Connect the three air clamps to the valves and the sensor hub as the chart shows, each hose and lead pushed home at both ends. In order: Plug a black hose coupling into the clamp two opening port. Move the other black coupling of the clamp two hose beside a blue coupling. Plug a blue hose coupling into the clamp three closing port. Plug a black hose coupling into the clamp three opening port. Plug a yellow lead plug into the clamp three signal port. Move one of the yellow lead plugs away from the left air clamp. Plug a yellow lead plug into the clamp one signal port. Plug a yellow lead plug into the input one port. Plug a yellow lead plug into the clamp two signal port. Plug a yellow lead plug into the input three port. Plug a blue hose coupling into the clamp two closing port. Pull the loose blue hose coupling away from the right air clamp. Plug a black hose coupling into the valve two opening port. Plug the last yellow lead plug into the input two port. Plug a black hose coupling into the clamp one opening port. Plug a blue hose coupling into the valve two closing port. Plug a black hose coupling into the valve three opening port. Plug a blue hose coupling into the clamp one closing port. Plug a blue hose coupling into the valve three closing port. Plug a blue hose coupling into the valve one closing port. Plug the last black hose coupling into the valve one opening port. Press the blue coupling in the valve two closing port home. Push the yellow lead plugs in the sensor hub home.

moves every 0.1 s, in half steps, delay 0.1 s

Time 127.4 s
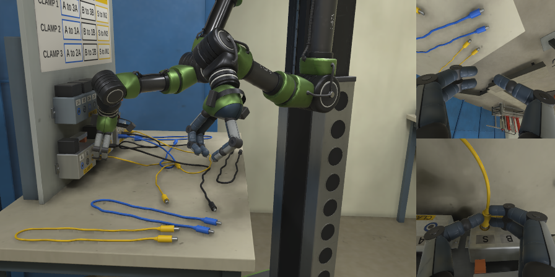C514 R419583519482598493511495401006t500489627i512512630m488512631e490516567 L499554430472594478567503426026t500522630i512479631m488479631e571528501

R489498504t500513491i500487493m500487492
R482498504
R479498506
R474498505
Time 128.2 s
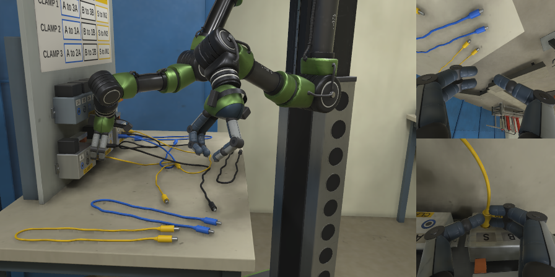C514 R417583519483598493512495401005t500490626i512513630m488512631e488515566 L500554430472594478567503426026t500522630i512479631m488479631e571528501

hold
R489496504
R495496504
R501496504
R506498504
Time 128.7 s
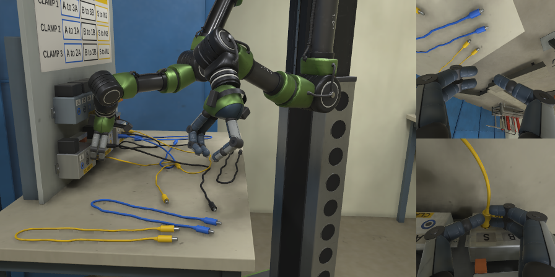C514 R417583519482598493511495401005t500490626i512513630m488512631e489515566 L500554430472594479567503426026t500522630i512479631m488479631e571528501

R508498504
hold
hold
hold
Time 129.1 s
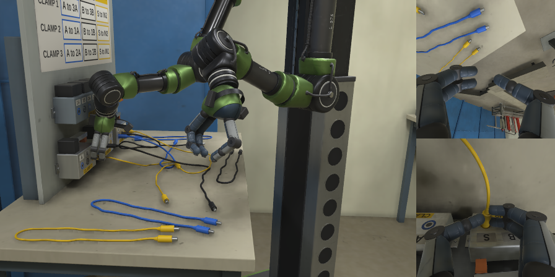C514 R417583519482598493511495401005t500490626i512512631m488512631e490516567 L499554430473594479567503426026t500522630i512479631m488479631e571528501

R503498503
hold
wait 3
Rt500511494i500489494m500488493 L502504512500506500500
Rt500503498i500496496m500495496 L500508523501516497500
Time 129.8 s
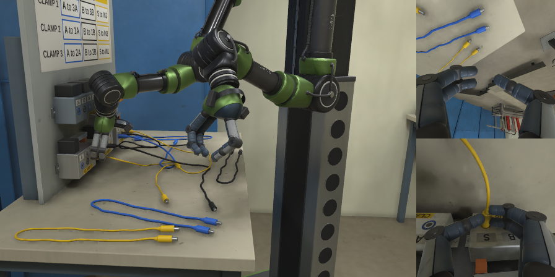C514 R417583519482598493511495401005t500490626i512512631m488512631e489516566 L499554430472594479567503426026t500522630i512479631m488479631e572528501

Rt500493502i500504499m500504498 L499518545502530495500
Rt500490504i500507500m500507500 L495528563502544493500
Rt500489504i500507500m500507500 L493538586504560492500
R503498501t500493503 L490546602503572490500
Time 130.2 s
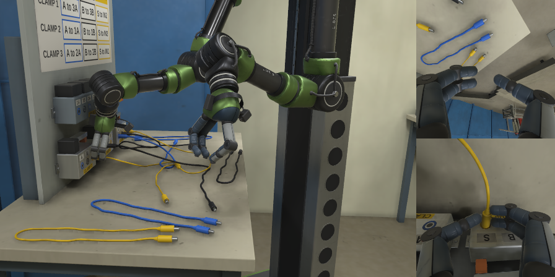C514 R417583519482598493511495401018t500482629i512517630m488517630e490516567 L499558439472595486550501413026t500522630i512479631m488479631e578528504

R504494501t500498500i500502500m500502500 L487550611503578490500
R509488501 L487552616503580490500
R519478506i500499500 L487552617504580492500
R528468513 L488554619502580493500
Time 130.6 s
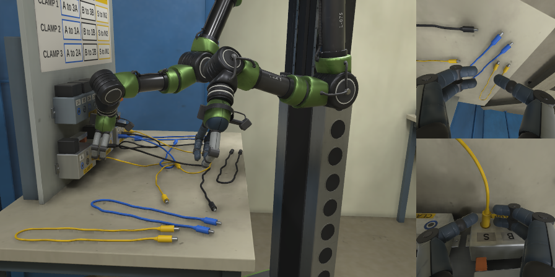C514 R418581519482598493511495401023t500480629i512519630m488519630e491516567 L496567457475597499508501400026t500522630i512479631m488479631e588526507

R536462534498502501500 L489556621500580494500
R539460560497502503500t500498500i500502500m500502500 L488556624501582496500
R537466597495504504500 L486556626499582496500
R532472629494504506500 L486556626499580498500
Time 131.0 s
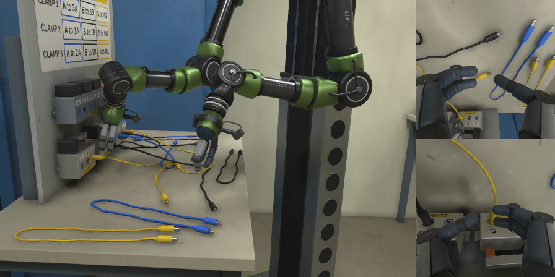C514 R424575527481598492510493401025t500479629i512520630m488520630e498521575 L494576477481598509463501407026t500522630i512479631m488479631e596524506

R528478652494504506500 L488554619497574499500
R524482664495504508500 L490548606498566501500
R523484668497504510500 L492536582499550503500
R523484668498504511500 L493526558501536502500
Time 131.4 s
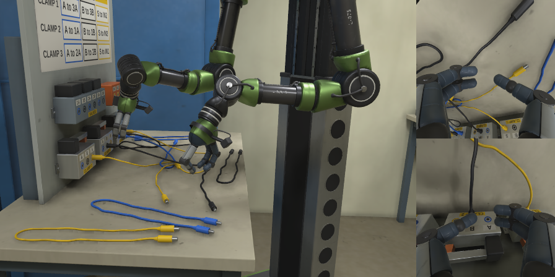C514 R428572552476596488508490401026t500478629i512521630m488521630e512527592 L492584495486598514431500428026t500522630i512479631m488479631e598524501

R523484668500506511500 L495514534501520502500
R524484666502506512500
R522484666504506511500
R522486666507506512500
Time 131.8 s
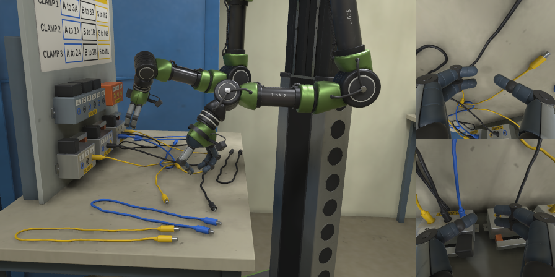C514 R431570579470595489506490401026t500478629i512521630m488521630e527528602 L491586499487598515425500434026t500522630i512479631m488479631e598524500

R522484666509506512500
R524486664511506513500
R521486652512506510500
R519488634512506510500
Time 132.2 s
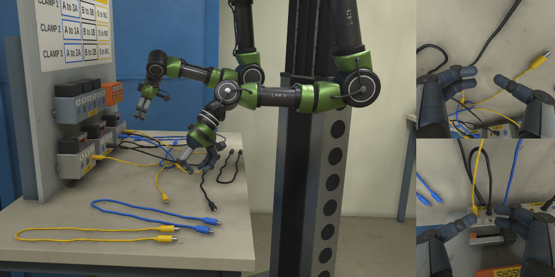C514 R434567606464593493503494400026t500478629i512521630m488521630e540526602 L491586499487598515425500434026t500522630i512479631m488479631e598524500

R514490603511506507500
R510494573508504505500
R505496543
hold
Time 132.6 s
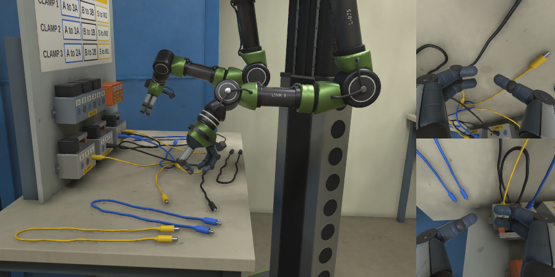C514 R436566620461592498501499400026t500478629i512521630m488521630e543526598 L491586499487598515425500434026t500522630i512479631m488479631e598524500

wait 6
L500500500
hold
hold
B500498495
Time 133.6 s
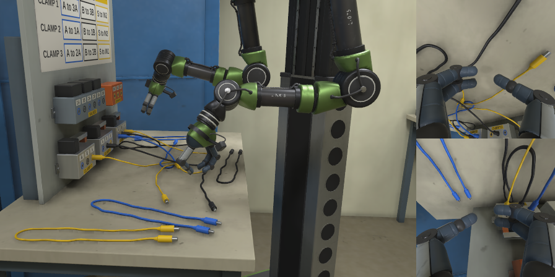C514 R436566621461592499501499400026t500478629i512521630m488521630e543526598 L491586499487598515425500434026t500522630i512479631m488479631e598524500

B498493482
B494485463
R500502506500500500500 L500498506 B491479447
B489476439
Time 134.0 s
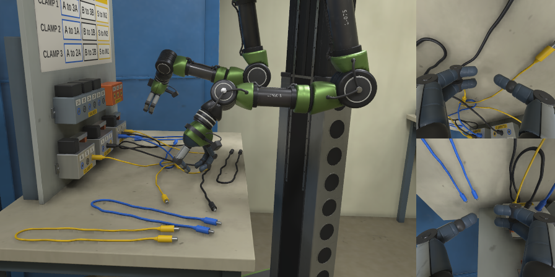C514 R440566633461592502494500400026t500478629i512521630m488521630e546526605 L487586508488598517420500440026t500522630i512479631m488479631e592524503

B489476438
B490478445
B493484459
B497492478
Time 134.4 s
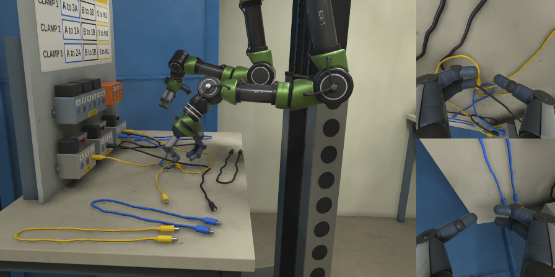C514 R454566665462592508478499403026t500478629i512521630m488521630e554526617 L479586534491598517411500454026t500522630i512479631m488479631e583524509

hold
hold
hold
R501500502
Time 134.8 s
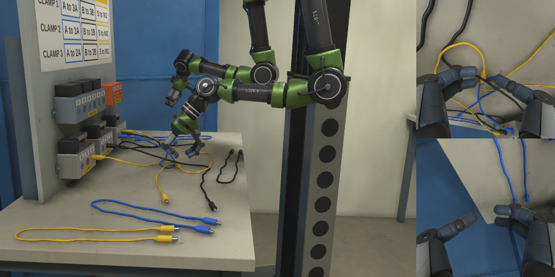C514 R457566667462592509476500403026t500478629i512521630m488521630e554526618 L479586535491598518410500456026t500522630i512479631m488479631e582524509

hold
hold
hold
hold
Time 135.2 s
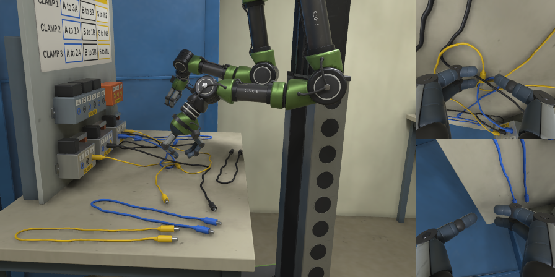C514 R457566668462592509475500403026t500478629i512521630m488521630e554526618 L479586536491598518410500456026t500522630i512479631m488479631e582524509

hold
L501504502
L502510506
L502518510
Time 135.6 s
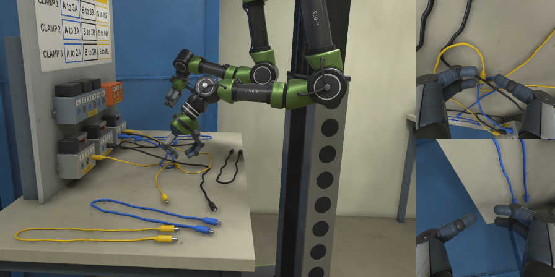C514 R457566668462592509475500403026t500478629i512521630m488521630e554526618 L479586536491598518410500456026t500522630i512479631m488479631e582524509

L500522511500502500500
L498524511
L497520510
L499514504
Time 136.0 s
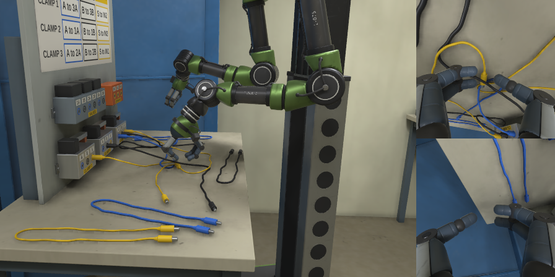C514 R457566668462592509475500403026t500478629i512521630m488521630e554526618 L478590538491598518410500456026t500522630i512479631m488479631e580525509

L501506502
hold
hold
hold
hold
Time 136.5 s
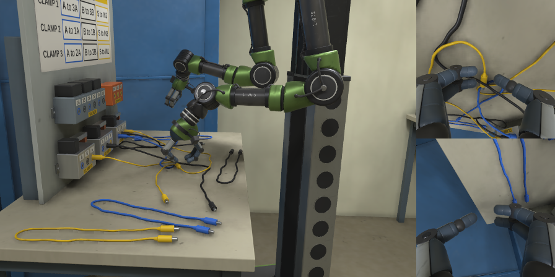C514 R457566668462592509475500403026t500478629i512521630m488521630e554526618 L478591538491598518410500456026t500522630i512479631m488479631e580525509

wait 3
L504508499503500501500
L504516499505502502500
L503526497508502504500
L502530499508504505500
L498526505508502504500
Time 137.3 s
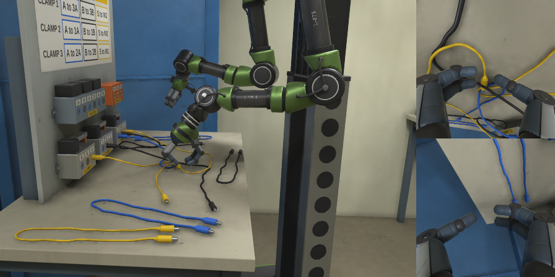C514 R457566668462592509475500403026t500478629i512521630m488521630e554526618 L478594538490597522410500457026t500522630i512479631m488479631e581524509

L495518515505502502500
L489508523
L489502528
L489500528
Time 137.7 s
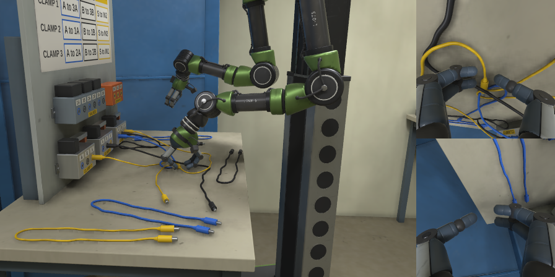C514 R457566668462592509475500403026t500478629i512521630m488521630e554526618 L477597541489597524409500458026t500522630i512479631m488479631e579525509

L489500528
L493506522
L495510515
L497512510
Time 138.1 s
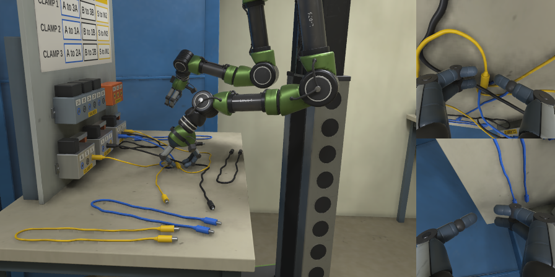C514 R457566668462592509475500403026t500478629i512521630m488521630e554526618 L475598545489597524409500458026t500522630i512479631m488479631e576525509

L498510505t500495500i500504500m500504500
L499508503i500505500m500505500
L500508500t500495499
Lt500495500i500504501m500505500
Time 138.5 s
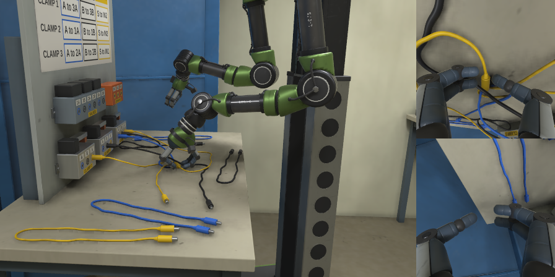C514 R457566668462592509475500403026t500478629i512521630m488521630e554525618 L475599546489596524409500458018t500517630i512483630m488482630e575526509

L501508497t500495500i500504501m500505500
L501508497t500495500i500504501m500505500
Lt500495500i500504501m500505500
Lt500501500m500505500
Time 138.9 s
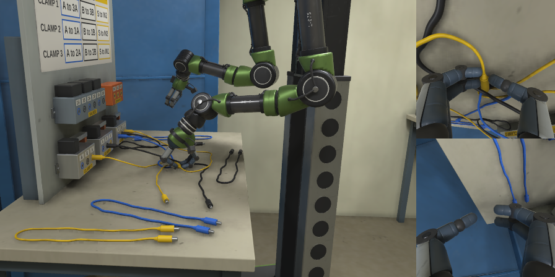C514 R457566668462592509475500403026t500478629i512521630m488521630e554525618 L475599546489596524409500458009t500512629i512487629m488486631e575526509

Lt500501500i500504501m500500499
Lm500499499
hold
Li500504501
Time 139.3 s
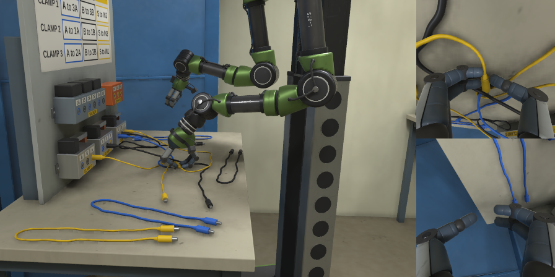C514 R457566668462592509475500403026t500478629i512521630m488521630e554526618 L475599546489596524409500458009t500513629i512488629m488486630e575526509

hold
Lt500498500i500500501m500501500
Lt500495498i500501500m500504499
Lt500497498i500500501m500503499
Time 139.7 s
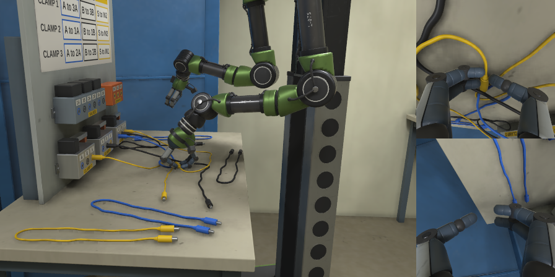C514 R457566668462592509475500403026t500478629i512521630m488521630e554526618 L475599546489596524409500458008t500513629i512490629m488486630e575526509

Lt500497499
Li500501501m500503499
hold
hold
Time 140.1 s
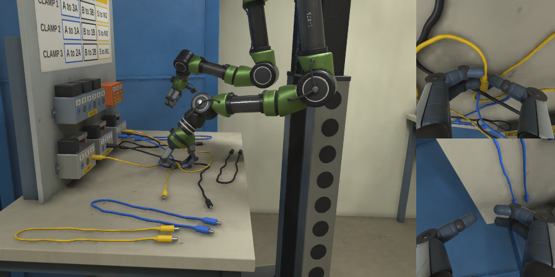C514 R457566668462592509475500403026t500478629i512521630m488521630e554526618 L475599546489596524409500458007t500512629i512490629m488486630e575526509

L503502497
L503498497
L504498494
L504498492
L506496487
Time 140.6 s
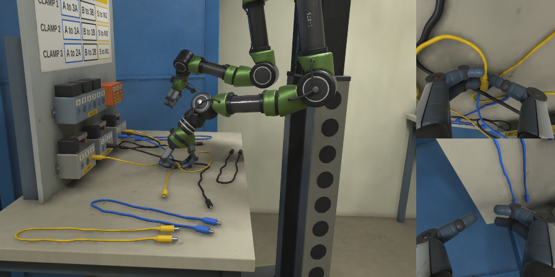C514 R456566668462592509475500403026t500478629i512521630m488521630e554526618 L475599545489596524409500458007t500512629i512490630m488486630e576526509

L510496481m500503499
L514496474
L517496466t500497498i500502499m500503499
L521498458t500496498i500503499m500504499
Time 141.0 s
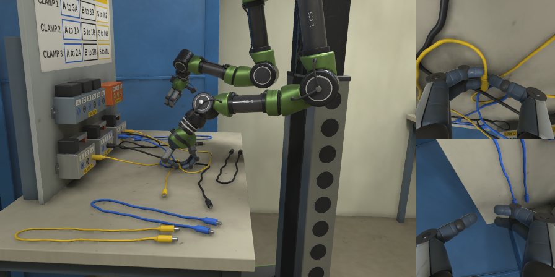C514 R457566668462592509475500403026t500478629i512521630m488521630e554526618 L476598542489596524409500458006t500512629i512489630m488487630e579525509

L522498456m500504498
L521500458t500496498i500503498m500504498
L519500463t500497499
L515500471i500503499m500504498
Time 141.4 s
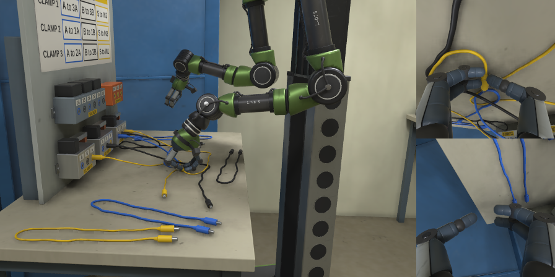C514 R457566668462592509475500403026t500478629i512521630m488521630e554526618 L480598535489596524409500458004t500510628i512491630m488487631e584524511

L511500479t500496498
L508500486m500505498
Li500502499
hold
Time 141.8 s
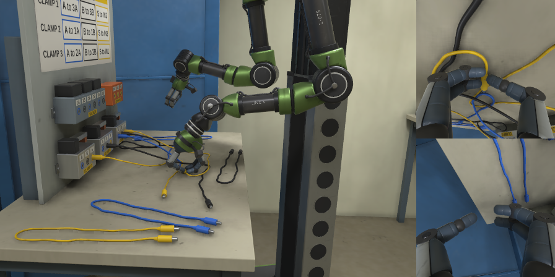C514 R457566668462592509475500403026t500478629i512521630m488521630e554526618 L481598532489596524409500458003t500510628i512492630m488487631e586523511

hold
L502500495
L505500490
L510502481
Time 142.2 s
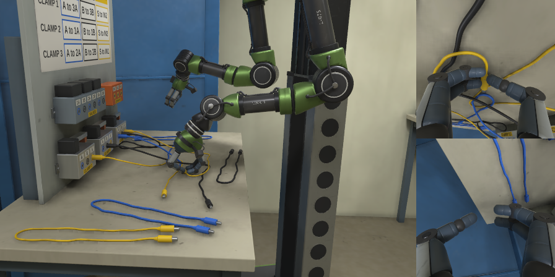C514 R457566668462592509475500403026t500478629i512521630m488521630e554526618 L482598531489596524409500458003t500510628i512492630m488487631e586523512

L516502473
L520502467
L522502466t500495497i500503498m500506497
L518502472t500493497i500504498m500507497
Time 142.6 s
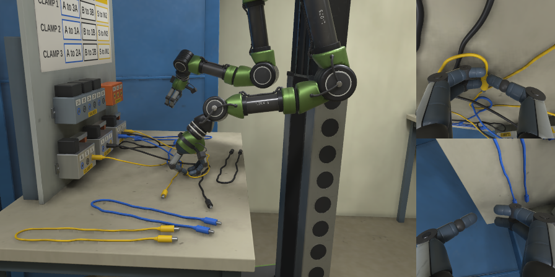C514 R457566668462592509475500403026t500478629i512521630m488521630e554526618 L484598527489596524409500458003t500510628i512492630m488487631e589522514

L513502478t500493496
Lt500498498i500500499m500504498
Lt500506500i500492501m500497499
L503502497t500512501i500487501m500492499
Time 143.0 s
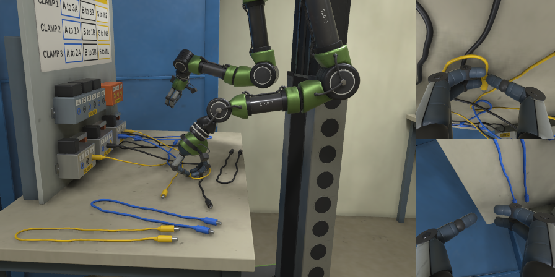C514 R457566668462592509475500403026t500478629i512521630m488521630e554526618 L485598524489596524409500458004t500511628i512491629m488488630e591521516

Lt500513502i500487501m500491500
Lt500508502i500492501
Lt500503501
hold
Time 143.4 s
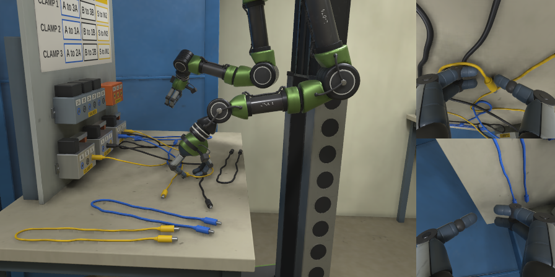C514 R457566668462592509475500403026t500478629i512521630m488521630e554526618 L486598524489596524409500458026t500522630i512479631m488479630e591521516

hold
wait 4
L501496502
L499490503
L499482504
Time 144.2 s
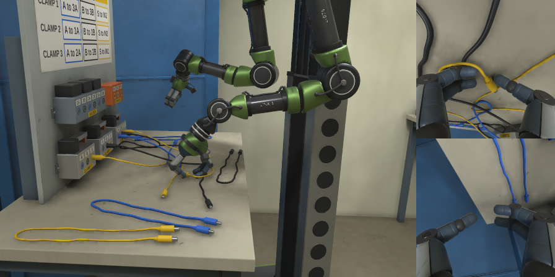C514 R457566668462592509475500403026t500478629i512521630m488521630e554526618 L486598524489596524409500458026t500522630i512479631m488479630e591521516

L498474507
L497468510
L497468510
L496472508
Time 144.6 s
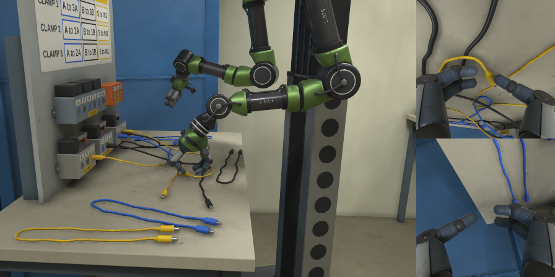C514 R457566668462592509475500403026t500478629i512521630m488521630e554526618 L485594525489596524409500458026t500522630i512479631m488479630e591521515

L499480504
L499488504
L501494502
hold
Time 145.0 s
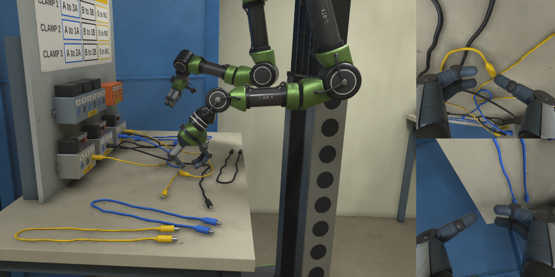C514 R457566668462592509475500403026t500478629i512521630m488521630e554526618 L485591526489596524409500458026t500522630i512479631m488479630e591521514

hold
hold
L500502500500492500500
L498504501499484498500
L496506501497472497500
